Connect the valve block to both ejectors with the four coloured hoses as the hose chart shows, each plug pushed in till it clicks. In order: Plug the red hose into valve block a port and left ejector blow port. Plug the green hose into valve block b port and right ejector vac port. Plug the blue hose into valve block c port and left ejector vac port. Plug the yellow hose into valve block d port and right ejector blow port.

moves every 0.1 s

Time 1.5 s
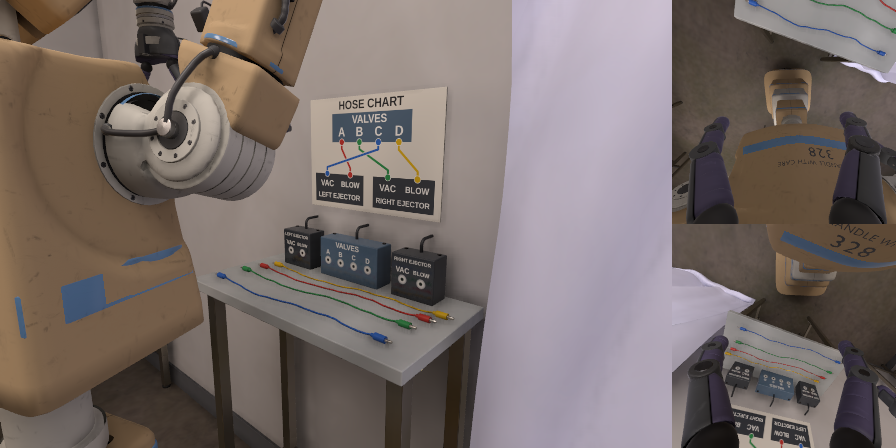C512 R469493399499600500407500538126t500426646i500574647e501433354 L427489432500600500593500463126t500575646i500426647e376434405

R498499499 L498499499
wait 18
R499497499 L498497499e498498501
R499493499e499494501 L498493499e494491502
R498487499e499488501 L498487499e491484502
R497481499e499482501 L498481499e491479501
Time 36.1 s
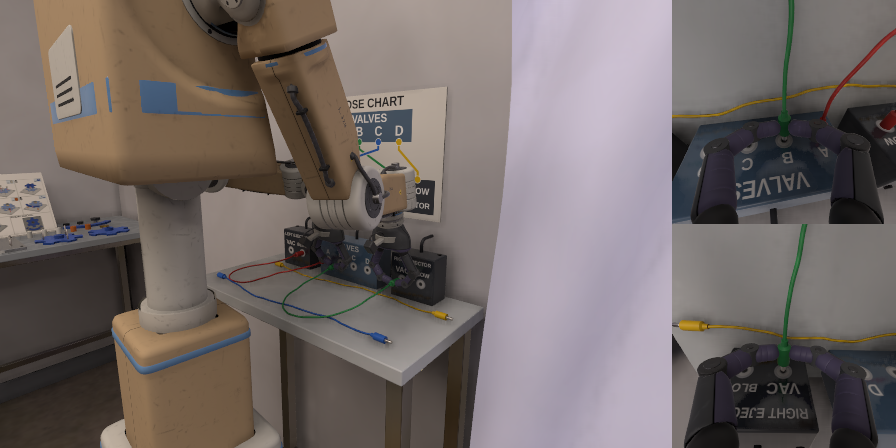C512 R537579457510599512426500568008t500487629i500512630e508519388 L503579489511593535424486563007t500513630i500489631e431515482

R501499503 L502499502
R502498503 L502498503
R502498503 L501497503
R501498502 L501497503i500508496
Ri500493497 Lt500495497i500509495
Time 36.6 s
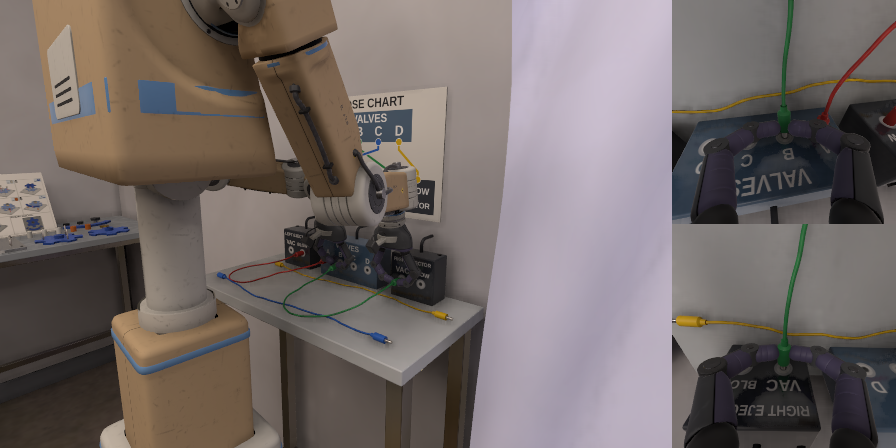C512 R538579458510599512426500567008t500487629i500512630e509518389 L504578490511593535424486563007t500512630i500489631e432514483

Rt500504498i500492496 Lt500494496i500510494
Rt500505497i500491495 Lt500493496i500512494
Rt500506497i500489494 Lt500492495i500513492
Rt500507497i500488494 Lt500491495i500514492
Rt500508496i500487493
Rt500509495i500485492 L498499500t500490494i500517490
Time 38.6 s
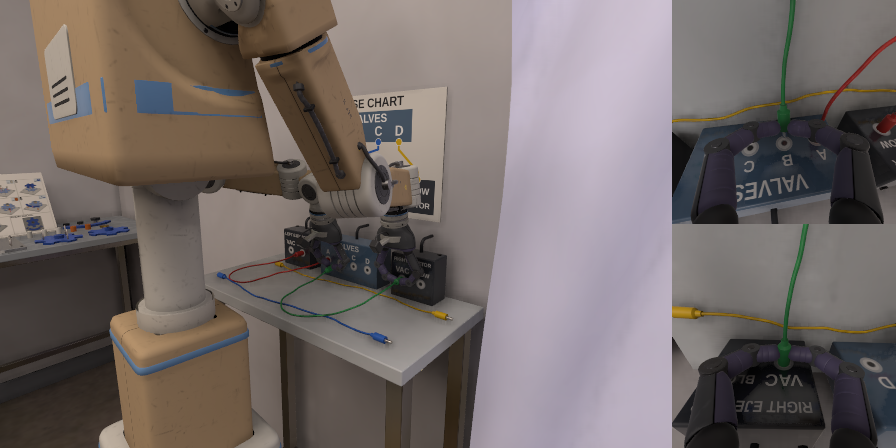C512 R540580460511599512426500567006t500489628i500511629e512516392 L501579488511593535424486563007t500512630i500489631e430515482

hold
hold
hold
L502498502t500492495i500514492
L504497504t500493496i500512493
L505498505t500494496i500511493
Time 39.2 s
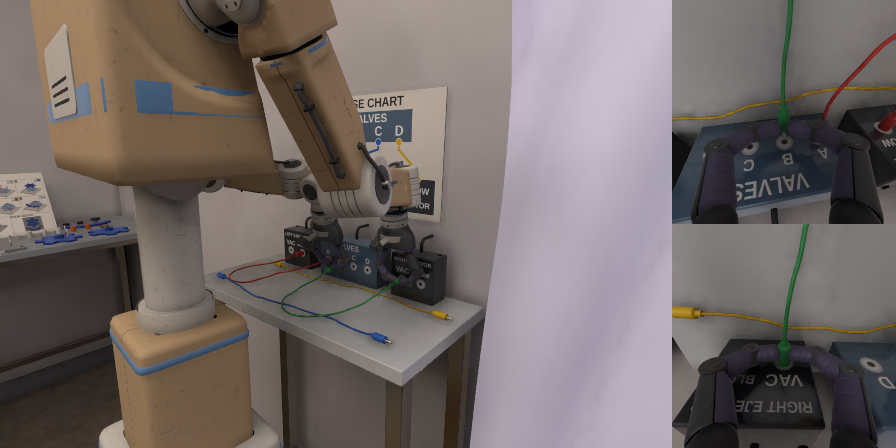C512 R540580460511599512426500567006t500489628i500511629e512516392 L502578488511593535424486563007t500512630i500489631e431515482

L505499505i500510494
L503500504t500495497
L502500504i500509495
L502500504
L502499503
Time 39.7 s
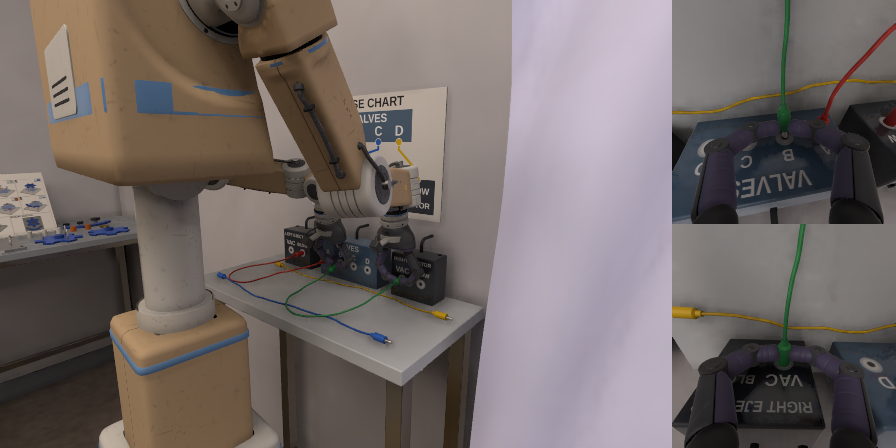C512 R540580460511599512426500567006t500489628i500511629e512516392 L504579490511593535424486563007t500512630i500489631e433513483

L503498504
L503497504
R503498506500500500500 L503497504t500494497i500511494
Lt500493496i500512493
Lt500492495i500513492
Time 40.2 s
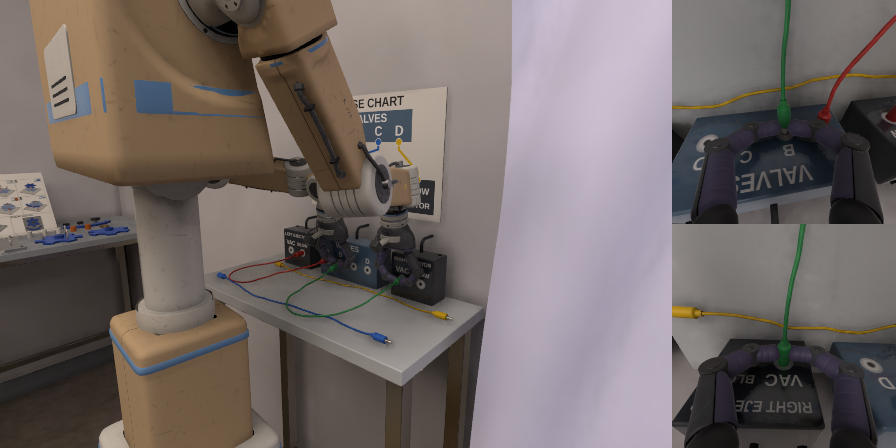C512 R540580460511599512426500567006t500489628i500511629e512516392 L505578491511593535424486563007t500512631i500489631e434513483

Lt500491494i500514491
Lt500488492i500518488
L501499502t500483488i500525481
L502499503t500482487i500527479
L503499505t500481486
L504499506
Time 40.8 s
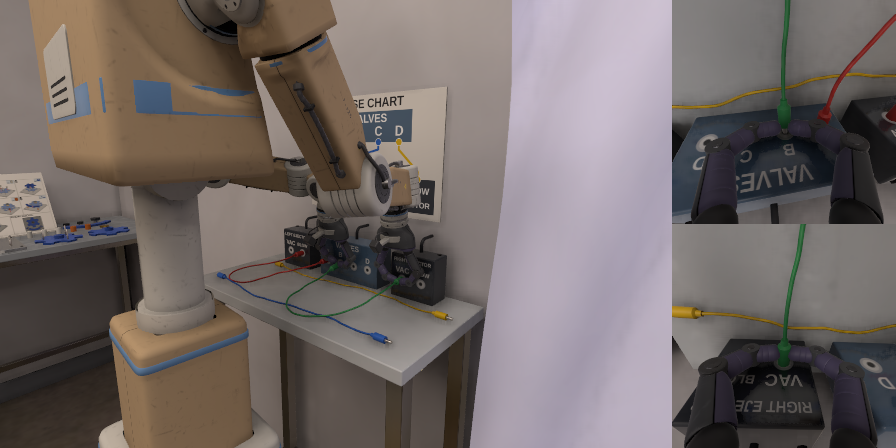C512 R540580460511599512426500567006t500489628i500511629e512516392 L505578492511593535424485563007t500512631i500489631e434512483

L504499506
L504499507
L504499506
hold
hold
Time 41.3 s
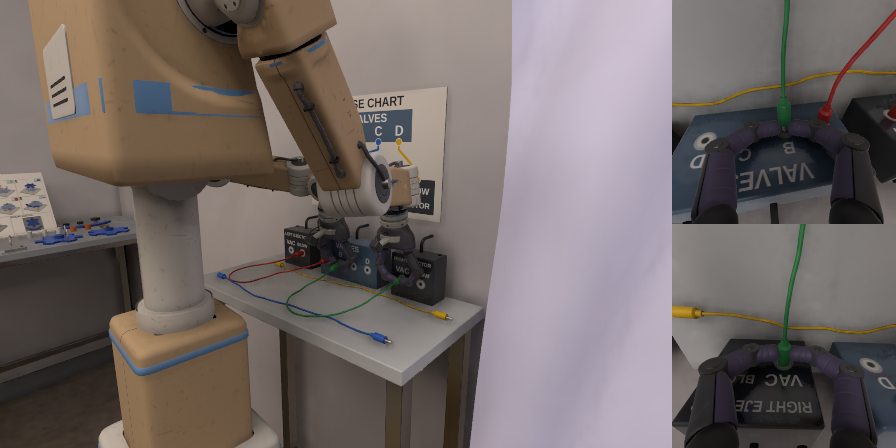C512 R540580460511599512426500567006t500489629i500511629e512515392 L506578492511593535424485563007t500512631i500489631e435512483

hold
L502499503
L501499502t500485489i500522485
L501499501t500495497i500508496
Lt500501500i500499500
Lt500503500i500497500
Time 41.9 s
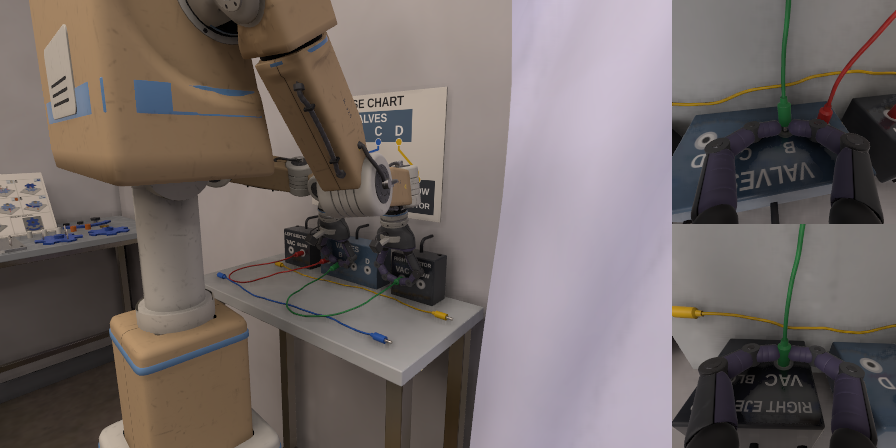C512 R540580460511599512426500567006t500489628i500511629e512516392 L506578492512593535424486563007t500513631i500489631e435512483

Lt500505500i500494500
hold
Lt500502500
Lt500500499
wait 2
L498499500
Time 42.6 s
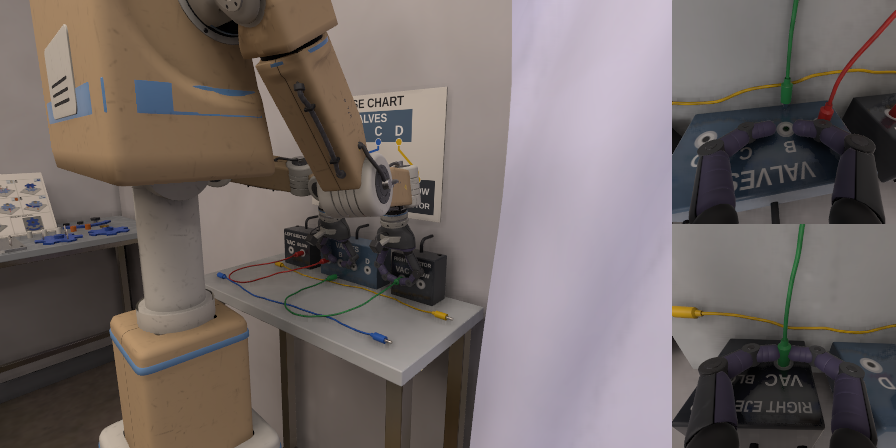C512 R540580460511599512426500567006t500489628i500511629e512516392 L506578492512593535424486563017t500517630i500484631e435512483

Li500500499
hold
hold
L499499499t500502500i500497500
L499498497499501499500t500506500i500494500
L499498493499503498500t500507500i500493500
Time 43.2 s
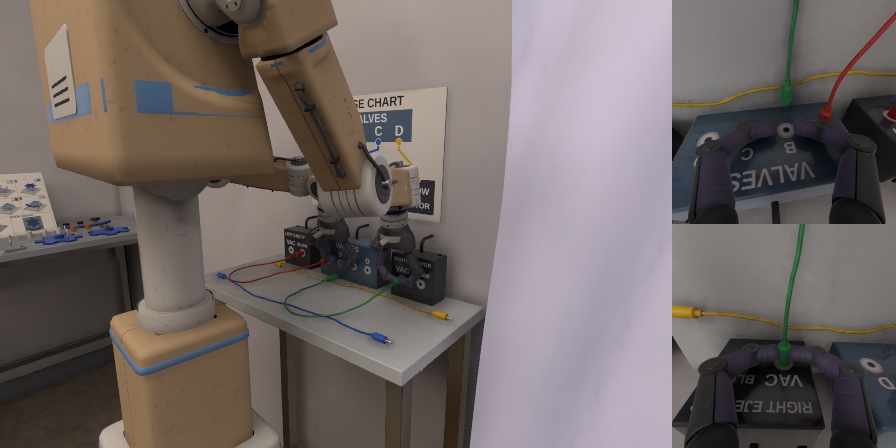C512 R540580460511599512426500567006t500489628i500511629e512516392 L506578491512593534424486564021t500519630i500482630e434512483

L499498491498504498500t500505500
L500498489498504497500t500507501i500493500
L500499489498504497500t500504500i500496500
L500500490498505497500t500509501i500491501
L500500491497505497500t500503500i500496500
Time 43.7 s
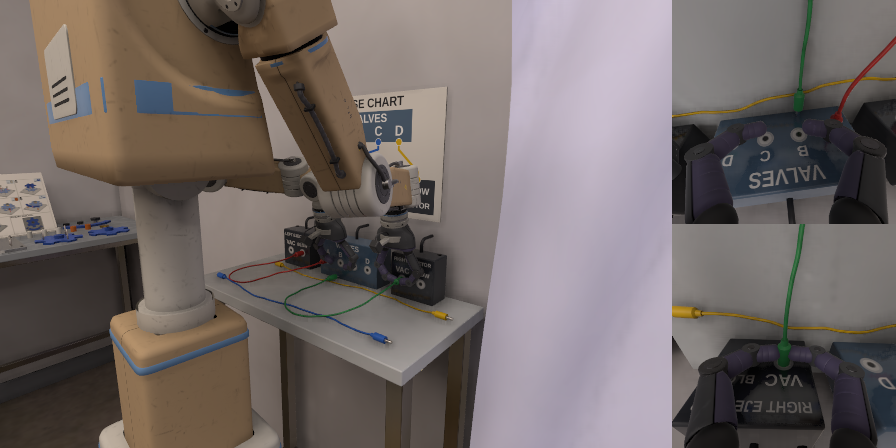C512 R540580460511599512426500567006t500489628i500511629e512516392 L506577486519593530429492570039t500529631i500473631e431515483

L500499492497505497500t500507505i500489508
L499498493497505497500t500505505i500493506
L499498494498505497500t500510511i500492511
L499499495498504498500t500506507i500495505
L499501497499503499500t500511509i500489508
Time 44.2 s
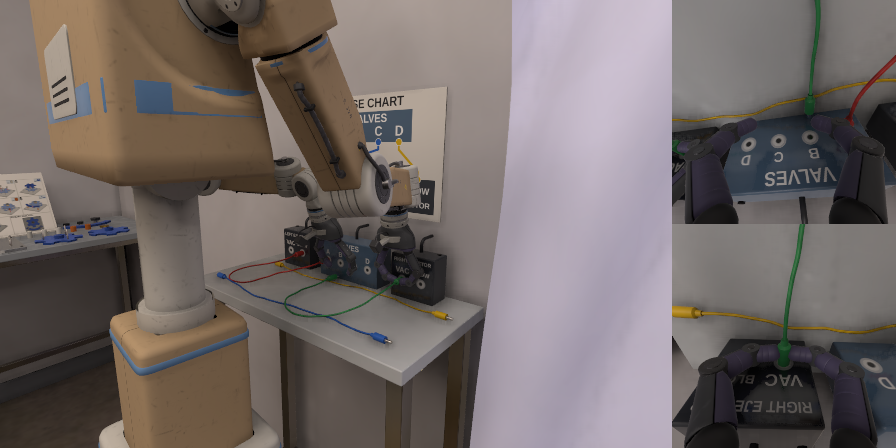C512 R540580460511599512426500567006t500489628i500511629e512516392 L506577481526593525435498576063t500540641i500460641e427517483

L499503499499502499500t500502502i500497503
L500506500t500509503i500490504
L500508501t500499501i500500502
L500508501t500510502i500491502
L499508501
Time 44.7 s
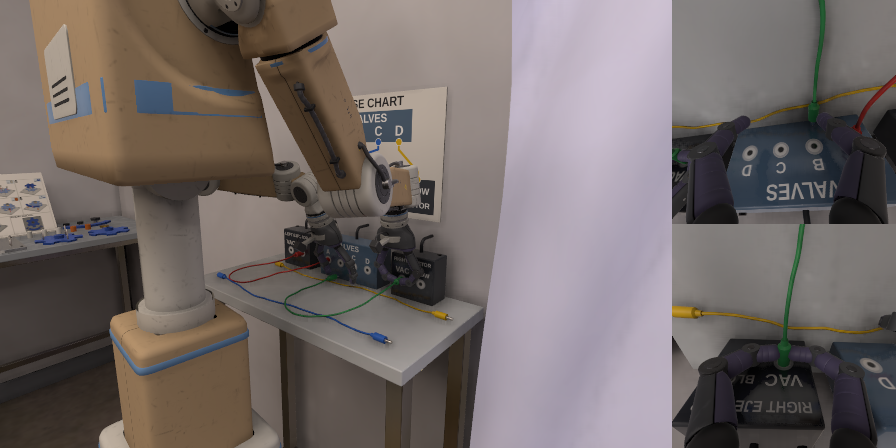C512 R540580460511599512426500567006t500489628i500511629e512516392 L506581481527593523436499577080t500547646i500451647e427517484

L499507501i500494500
L500507501
L500505500
L500502500
hold
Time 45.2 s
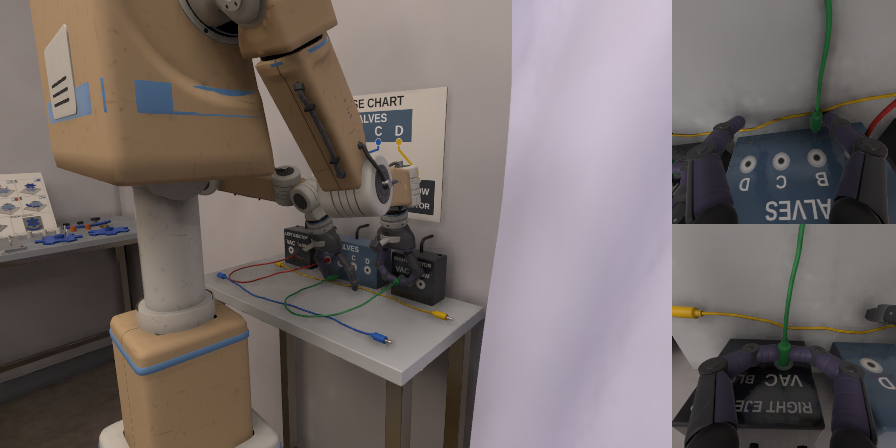C512 R540580460511599512426500567006t500489628i500511629e512516392 L506584481527593523436499577092t500555646i500445647e427517484

hold
Lt500496500i500504500
L500500500t500489500i500514501
Lt500496500i500505501
Lt500489500i500515500
Lt500482498i500524497
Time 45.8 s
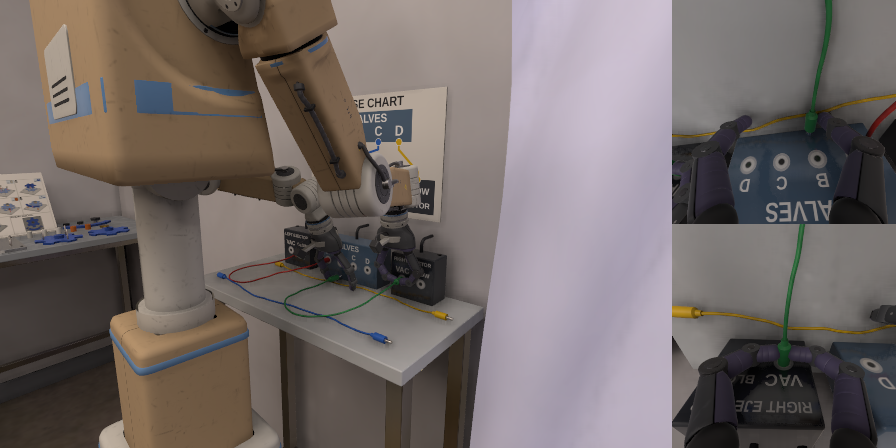C512 R540580460511599512426500567006t500489628i500511629e512516392 L506584481527593523436499577076t500547646i500455647e427517484

Lt500471495i500539490
L501500500i500531491
L502502501t500488494i500516495
L502503501t500516499i500480499
L502504501t500519496i500473498
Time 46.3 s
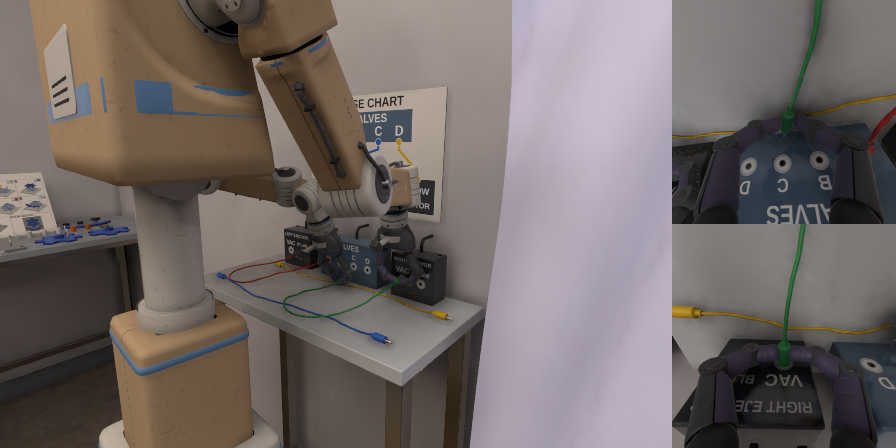C512 R540580460511599512426500567006t500489628i500511629e512516392 L507585481527593523436499577018t500522640i500487640e428516484

L502505501t500509492i500480492
L501506502t500503490
L501504502t500496493i500499494
L501502502t500496496i500502497
L500501501i500504498
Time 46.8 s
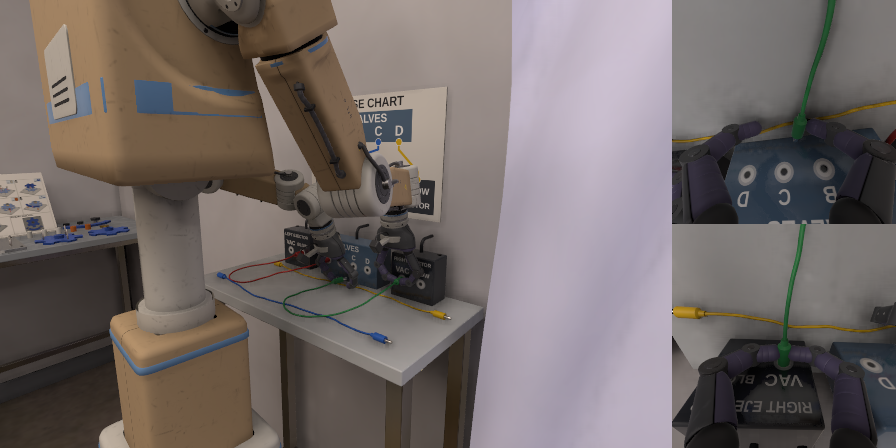C512 R540580460511599512426500567006t500489628i500511629e512516392 L508587481527593523436499577046t500531631i500469631e430515484

Lt500498504i500507497
Lt500505504i500502500
Lt500498499i500507500
L500500501t500493495i500512497
Lt500485492i500521491
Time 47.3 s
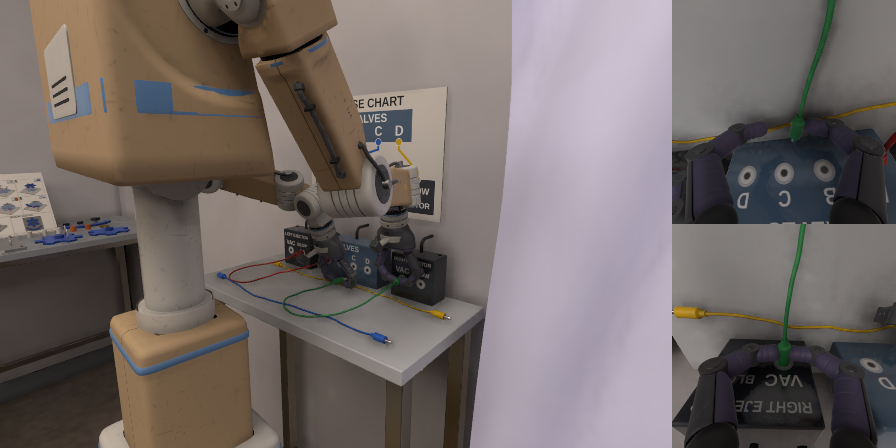C512 R540580460511599512426500567006t500489628i500511629e512516392 L508588481527593523436499577034t500528631i500477630e430515484

Lt500496500i500499501
Lt500498500i500503500
Lt500502503i500492505
Lt500502500i500500501
Lt500499501i500496502
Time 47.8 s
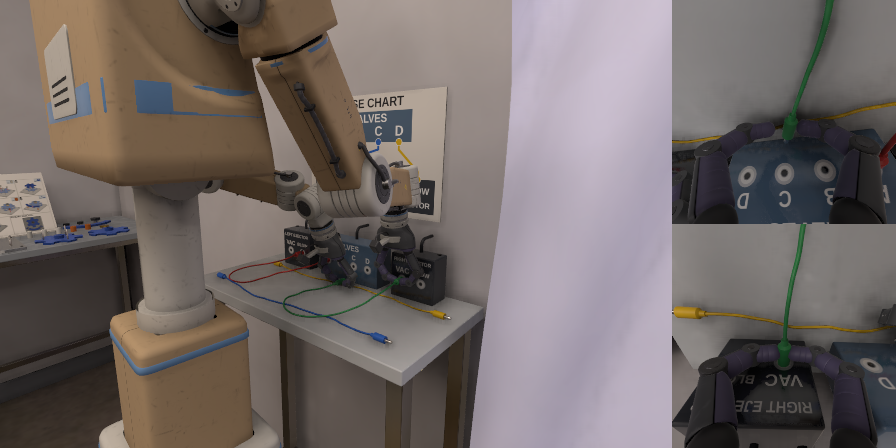C512 R540580460511599512426500567006t500489628i500511629e512516392 L508588481527593523436499577022t500521629i500483629e430515484

hold
hold
Li500499501
hold
hold
hold
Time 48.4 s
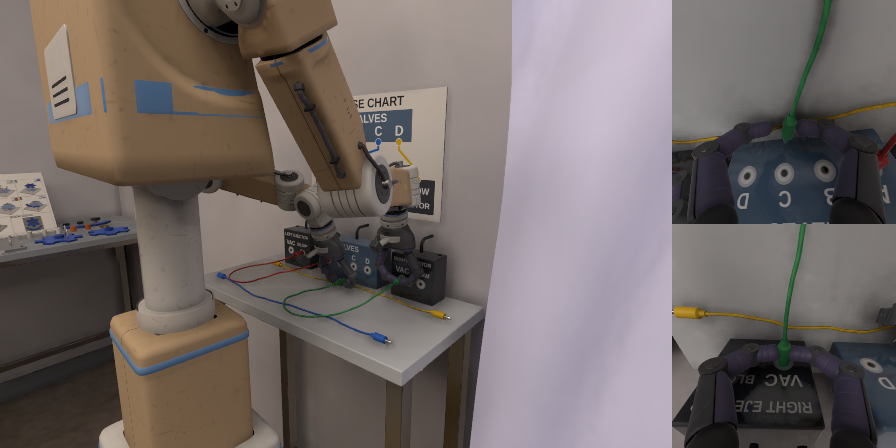C512 R540580460511599512426500567006t500489628i500511629e512516392 L508588481527593523436499577024t500520630i500480631e430515484

hold
L499500502501503498500t500499500i500502499
L498501502501506497500t500497499i500505498
L497501502501507497500t500495498i500508497
L498500502501506497500t500495498i500508497
